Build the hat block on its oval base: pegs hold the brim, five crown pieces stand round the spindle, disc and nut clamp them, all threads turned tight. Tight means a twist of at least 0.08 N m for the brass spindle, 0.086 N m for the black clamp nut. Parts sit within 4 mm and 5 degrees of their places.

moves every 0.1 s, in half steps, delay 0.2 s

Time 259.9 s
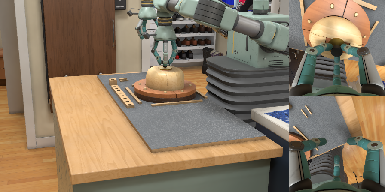C516 R504568751500600500569500573060t500462639i533519639m467519639e546526805 L521581662501600500426501567026t500520646i518489646m481490646e557525601

L504498498500656500500
L504498498500656500500
L504496496500656500500
L504496496500656500500
L504498496500656500500
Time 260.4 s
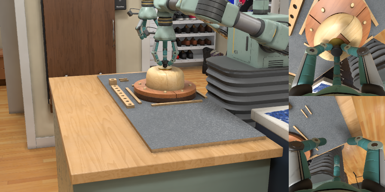C516 R504568751500600500569500573060t500462639i533519639m467519639e546526805 L521581662500600499515501599026t500520646i518489646m481489646e558522602

L502498498500656500500
L502498498500656500500
L502498498500648500500t500489495i487508493m513506494
L502496498500604500500t500496498i496503498m504502498
L502496498500546500500t500501500i501500500m499500500
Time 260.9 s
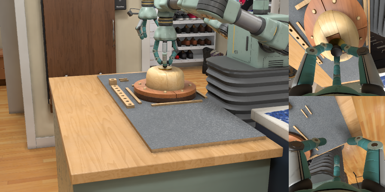C516 R504568751500600500569500573060t500462639i533519639m467519639e546526805 L521581662500600499595500531026t500520646i518489646m481489646e559519603

L502498498500470500500t500502500i502499500m498499500
L502498498500412500500t500503500i502499500m498499500e492514501
L502498498500374500500t500504500i503498500m497498500
L502498498500358500500t500505500i503498500m497498500
L502498498500356500500
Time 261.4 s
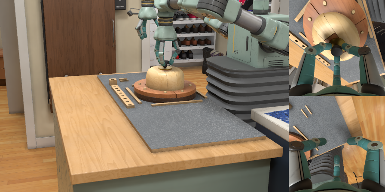C516 R504568751500600500569500573060t500462639i533519639m467519639e546526805 L521581662500600499597500526032t500524647i521488646m479488646e560518603

L504498498500354500500
L504498498500354500500i501499500
L504496498500354502500
L502498498500354502500e492522497
L502498498500356500500
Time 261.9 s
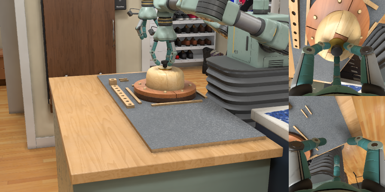C516 R504568751500600500569500573060t500462639i533519639m467519639e546526805 L521581662501600500528500596039t500528647i524486647m476486646e558521602

L502498498500354500500
L504496498500354500500
L504498498500354500500
L504498500500356500500
L502498498500356500500e490528501
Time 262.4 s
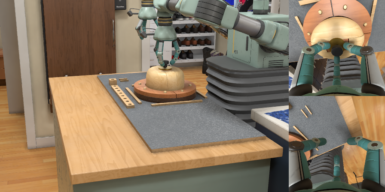C516 R504568751500600500569500573060t500462639i533519639m467519639e546526805 L521581662501600500425500566040t500528647i524486647m476486646e557525601

L502498500500354500500
L502498498498354500500
L502498498498354500500
L504498498500356500500
L504498498500354500500
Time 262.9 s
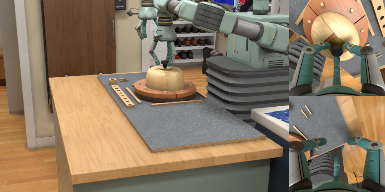C516 R504568751500600500569500573060t500462639i533519639m467519639e546526805 L521581662501600501402501480040t500528647i524486647m476486646e556529601

L504498498500354500500e490534501
L502498498500354500500
L502498500500356500500
L502498500500356500500
L504498500500354500500
